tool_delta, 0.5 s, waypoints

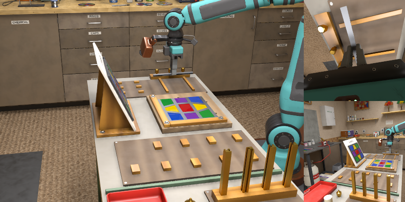R 99 537 1508, 0 100 0, 22 0 -98, 11. Camera 571, 1 41 91, 100 -1 0

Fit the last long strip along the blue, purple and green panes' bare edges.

R476659481499500501497
